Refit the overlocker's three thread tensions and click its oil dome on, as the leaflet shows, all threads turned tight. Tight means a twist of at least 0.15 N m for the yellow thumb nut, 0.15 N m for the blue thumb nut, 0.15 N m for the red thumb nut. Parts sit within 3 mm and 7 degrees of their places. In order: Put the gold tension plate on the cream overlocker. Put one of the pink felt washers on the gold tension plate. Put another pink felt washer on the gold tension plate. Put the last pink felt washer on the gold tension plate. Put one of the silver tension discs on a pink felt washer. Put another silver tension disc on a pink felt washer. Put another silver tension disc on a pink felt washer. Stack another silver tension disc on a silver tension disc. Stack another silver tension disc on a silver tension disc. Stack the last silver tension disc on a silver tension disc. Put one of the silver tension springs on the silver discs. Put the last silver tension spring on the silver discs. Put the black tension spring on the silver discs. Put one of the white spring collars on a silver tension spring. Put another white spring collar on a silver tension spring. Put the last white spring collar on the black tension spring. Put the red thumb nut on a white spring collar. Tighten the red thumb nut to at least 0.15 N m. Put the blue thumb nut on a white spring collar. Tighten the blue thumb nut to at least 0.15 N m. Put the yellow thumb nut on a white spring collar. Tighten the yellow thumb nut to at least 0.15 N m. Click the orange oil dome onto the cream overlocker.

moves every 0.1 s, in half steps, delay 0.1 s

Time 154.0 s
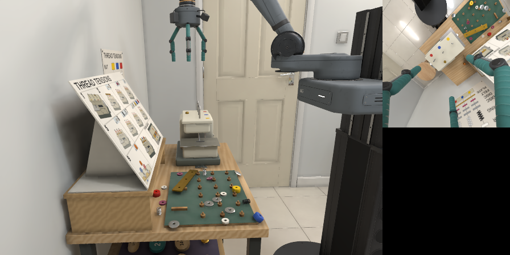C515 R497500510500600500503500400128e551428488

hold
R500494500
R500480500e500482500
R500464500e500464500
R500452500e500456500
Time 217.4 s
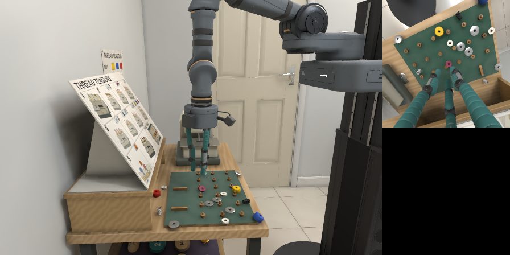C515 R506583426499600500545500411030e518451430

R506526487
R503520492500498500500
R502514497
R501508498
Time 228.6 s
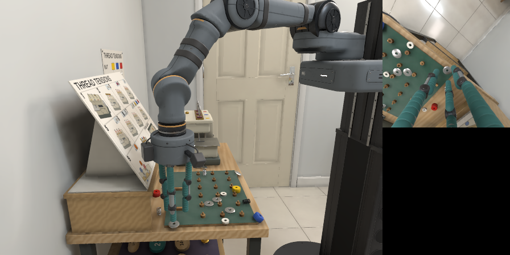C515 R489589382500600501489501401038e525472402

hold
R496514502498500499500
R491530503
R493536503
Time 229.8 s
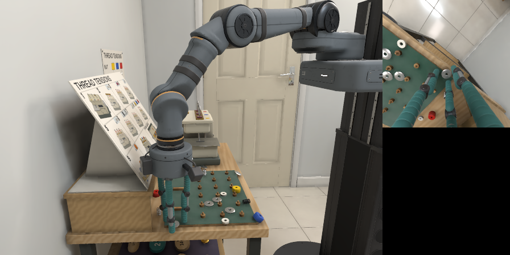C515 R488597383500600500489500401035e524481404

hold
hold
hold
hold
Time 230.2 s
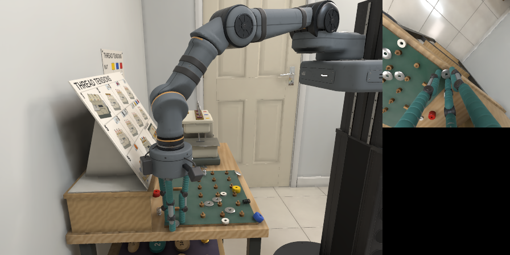C515 R488597383500600500489500401027e524481404

hold
R500504500500500500490
hold
hold
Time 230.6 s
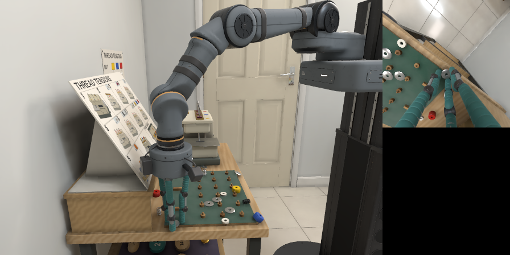C515 R488597383500600500489500401026e524481404

hold
hold
R500490500
R501472498
R511444502
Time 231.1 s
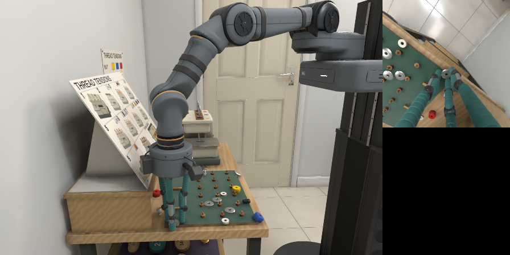C515 R488594383500600500489500401026e524478403

R519422511500498500500
R520414531
R519418554501496498500
R517434579502494497500
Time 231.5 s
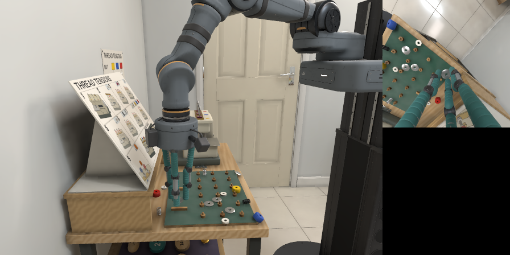C515 R491577389499600499491499400026e525457407

R515448592502494497500
R513454598501494498500
R513454598501494498500
R515454599
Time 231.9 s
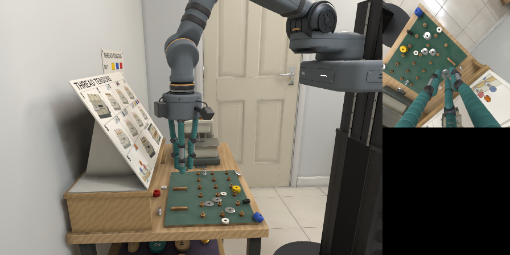C515 R494566409499600499495499400026e525442420

R515456599502496497500
R514456597501494498500
R514456597501494498500
R512454597501494498500
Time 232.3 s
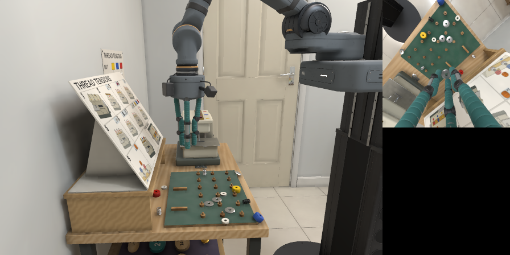C515 R497556430499600499499499400026e528431436

R512454597501494498500
R514456597501496498500
R514456597501496498500
R513458595501494498500
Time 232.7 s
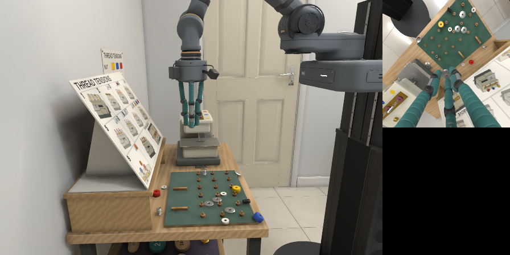C515 R500546451499600499503499400026e533423451

R512460597501494498500
R511466602501494498500
R511472602501494498500e520488557
R510480603501496498500e514496558
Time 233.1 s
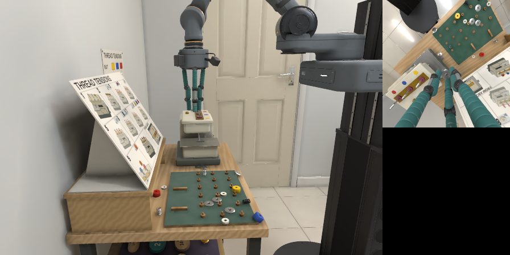C515 R502539472500600499508499400026e539418465

R509488605503496499500
R508494607503496499500
R506494608500496500500
R508496607500494500500
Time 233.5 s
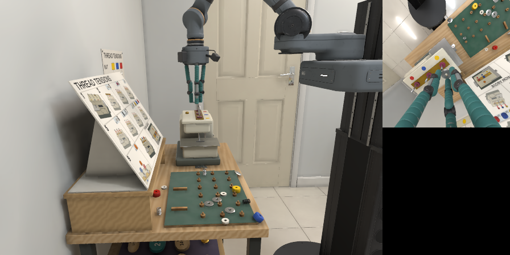C515 R504536495500600499511499401026e541419480

R508496607502494501500
R506496605503496499500
R506496598503496499500
R504502575500496500500
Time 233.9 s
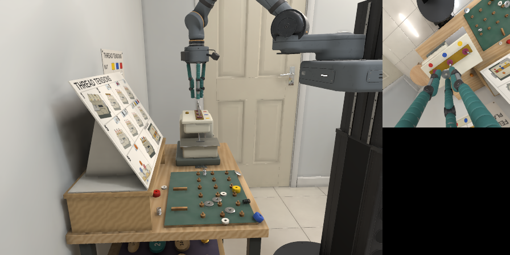C515 R506536518500600500515500401026e542422494

R504506548
R502510523502498501500
R500510507
R500508500
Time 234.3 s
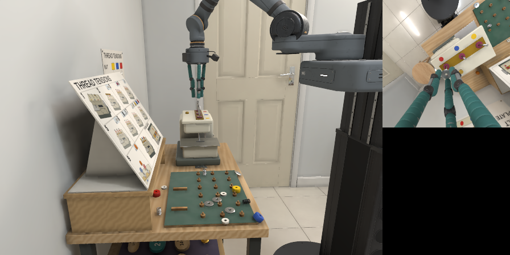C515 R506538525500600500516500401026e542424499

hold
R500502500
hold
hold
hold
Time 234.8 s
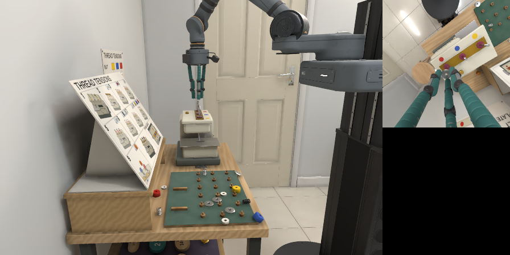C515 R506538525500600500516500401026e542424499

R500506500500502500500
R500510500500504500500
R500510500500516500500
R500508500500528500500
R500506500499534502500
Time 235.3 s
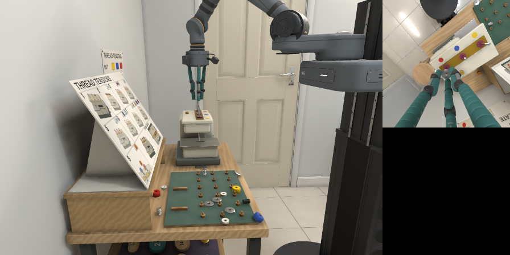C515 R506540525500600500508500400026e541425500

R500506500499534502500
R500508500500532500500
R499512502500528500500
R500528500500518500500
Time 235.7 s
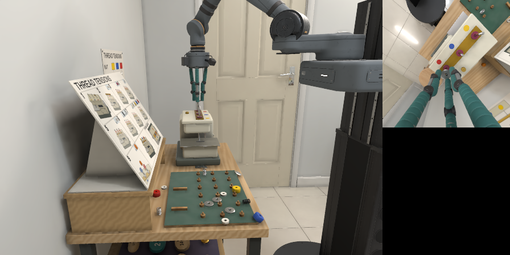C515 R506542525500600500483500401026e540426500

R500542500
R500544500
R499534502
R500518500
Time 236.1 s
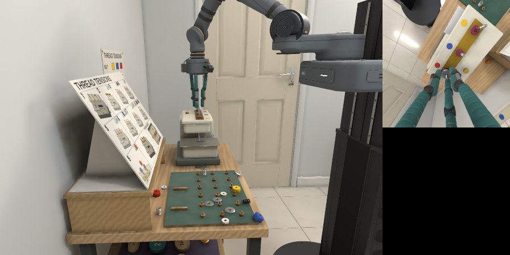C515 R506550525500600500478500402026e537431502

hold
hold
R500500500500500500510
hold
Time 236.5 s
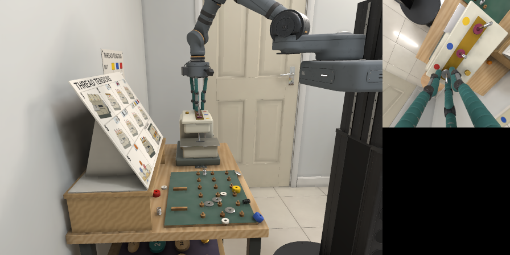C515 R506551525500600500478500402026e537431502

hold
R500500500
R500494500
R500462500
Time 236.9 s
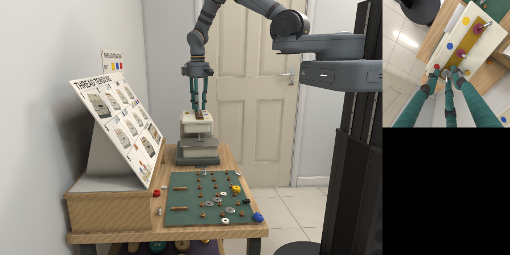C515 R506551525500600500478500402036e537431502

R501432496
R507426476500496500500
R512442450498492499497
R517468422499488497500
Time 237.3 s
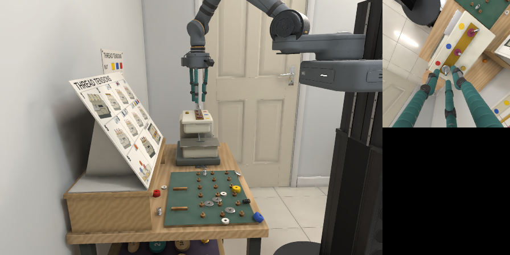C515 R507538521499600500480500402036e543422495

R522494404501486498500
R525504396500484500500
R526504394498484499500
R525504396498486499500
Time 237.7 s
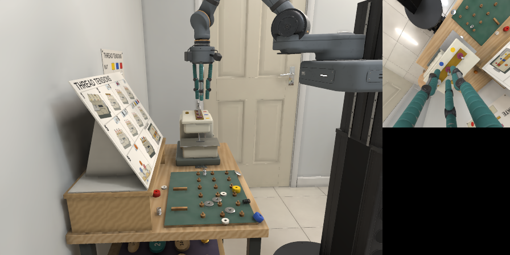C515 R511536501499600500491500400033e546416481

R523504395498486499500
R523506395499484497500
R523508398499484497500
R521516398498486499500
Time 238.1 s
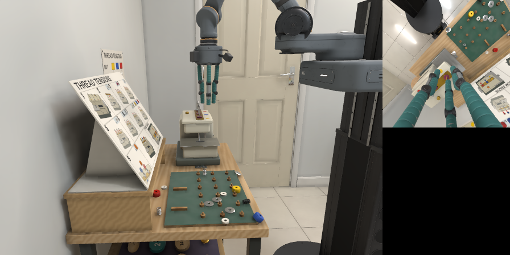C515 R516537478500600500502500400033e547413466

R517524400500486500500
R516536402500484500500
R512546404498482499500
R508552409498482499500
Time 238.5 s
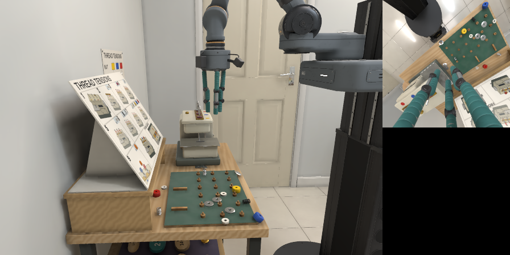C515 R520544457500600501513501401033e542416452

R506556412497484501500
R505558414499484502500
R506558412500484500500e470548419
R504558411500484500500
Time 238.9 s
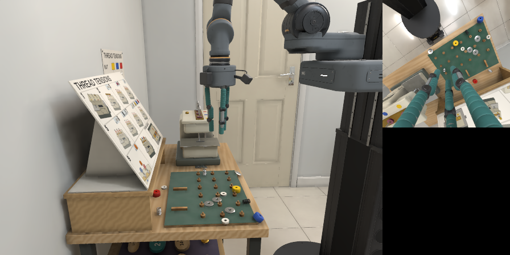C515 R522556438500600500526500403033e534426437

R504558411499484502500
R505558414499484502500
R506558412500484500500
R506558412499486502500
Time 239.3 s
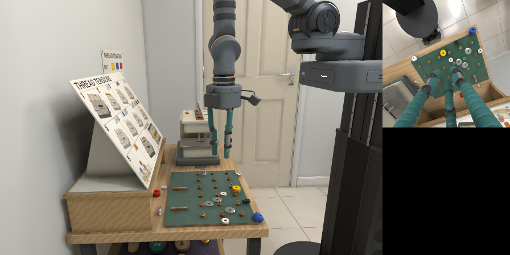C515 R523569419501600500537500407033e529438419

R505556414499486502500
R506550424499484502500
R504546437499486502500
R502538461
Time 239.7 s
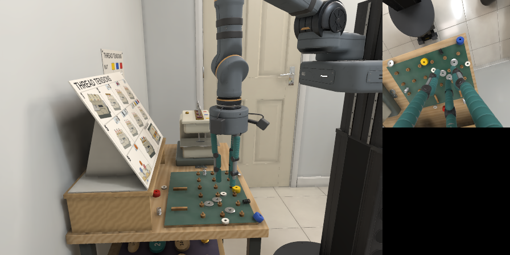C515 R524581401500600500547500412033e531449403

R501532481
R500524493
R498516499
R497508501
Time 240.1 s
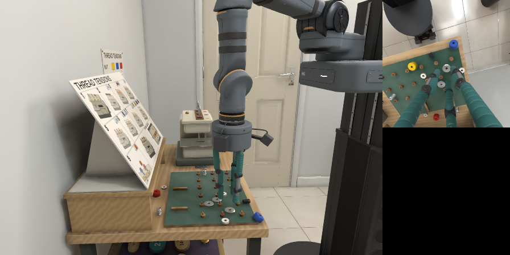C515 R525588397500600500549500413033e530455400

R497502501500500500500
R500500500
hold
hold
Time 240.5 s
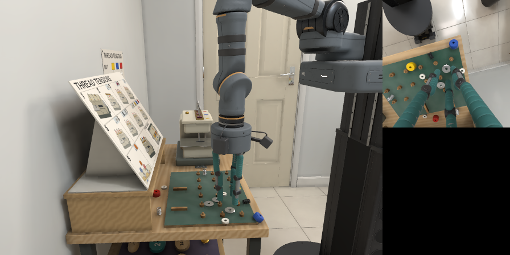C515 R525589397500600500549500413033e530455400

R500516500
R500530500
R502534501499500497500
R500530500
